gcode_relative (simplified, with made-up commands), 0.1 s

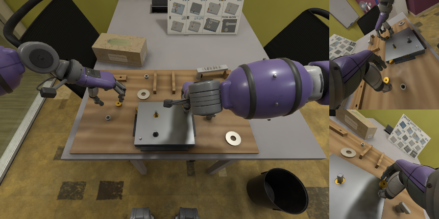R 474 -77 795, 3 2 -100, 100 -6 3, 34, tips 15 22 124, 24 71 125, 6 72 125, -10 40 66. L 471 189 828, -1 1 -100, -34 94 1, 51, tips 15 -13 124, 24 -78 125, 6 -79 125, -10 -40 66. Base. Head 0 58. Camera 171 0 1245, 53 0 -85, 0 -100 0

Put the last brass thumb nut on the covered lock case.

T2 G91 G1 X9.4 Y-0.5 Z-8.6 A-0.5 B0.0 C-2.8 S44.8
